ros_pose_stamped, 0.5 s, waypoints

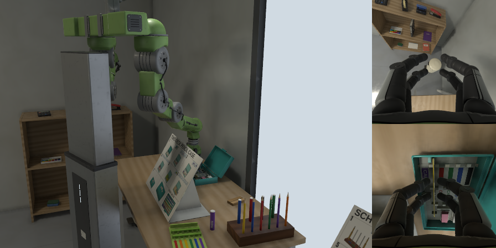R 477 -28 794, -3 2 -100, 91 -40 -4, 13, tips 19 -14 146, 18 14 147, -18 14 147, -18 -14 146. L 380 622 1321, 42 61 -67, 90 -35 25, 25, tips 18 21 147, 18 -20 147, -18 -20 147, -18 20 147. Base. Camera -743 -1280 1489, 66 71 -24, 73 -68 0
right_pose: {position: {x: 0.4771, y: -0.0284, z: 0.7942}, orientation: {x: -0.837, y: -0.546, z: 0.010, w: 0.017}}
right_gripper: {position: 0.0126}
right_thumb: {thumb_x: 0.0186, thumb_y: -0.0143, thumb_z: 0.1464}
right_index: {index_x: 0.0184, index_y: 0.0143, index_z: 0.1469}
right_middle: {middle_x: -0.0184, middle_y: 0.0142, middle_z: 0.1466}
right_ring: {ring_x: -0.0184, ring_y: -0.0140, ring_z: 0.1463}
left_pose: {position: {x: 0.3797, y: 0.6217, z: 1.3211}, orientation: {x: -0.726, y: -0.556, z: -0.385, w: 0.125}}
left_gripper: {position: 0.0250}
left_thumb: {thumb_x: 0.0184, thumb_y: 0.0205, thumb_z: 0.1468}
left_index: {index_x: 0.0184, index_y: -0.0205, index_z: 0.1468}
left_middle: {middle_x: -0.0184, middle_y: -0.0205, middle_z: 0.1468}
left_ring: {ring_x: -0.0184, ring_y: 0.0204, ring_z: 0.1468}
base: {forward: 0.0000, left: 0.0000, turn_left: 0.000}

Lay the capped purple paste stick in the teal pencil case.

right_pose: {position: {x: 0.4774, y: -0.0285, z: 0.8060}, orientation: {x: -0.837, y: -0.546, z: 0.010, w: 0.017}}
right_gripper: {position: 0.0120}
right_thumb: {thumb_x: 0.0186, thumb_y: -0.0135, thumb_z: 0.1464}
right_index: {index_x: 0.0184, index_y: 0.0149, index_z: 0.1463}
right_middle: {middle_x: -0.0184, middle_y: 0.0146, middle_z: 0.1464}
right_ring: {ring_x: -0.0184, ring_y: -0.0133, ring_z: 0.1467}
left_pose: {position: {x: 0.3798, y: 0.6217, z: 1.3211}, orientation: {x: -0.727, y: -0.556, z: -0.384, w: 0.125}}
left_gripper: {position: 0.0251}
left_thumb: {thumb_x: 0.0184, thumb_y: 0.0208, thumb_z: 0.1471}
left_index: {index_x: 0.0184, index_y: -0.0208, index_z: 0.1469}
left_middle: {middle_x: -0.0184, middle_y: -0.0208, middle_z: 0.1469}
left_ring: {ring_x: -0.0184, ring_y: 0.0207, ring_z: 0.1469}
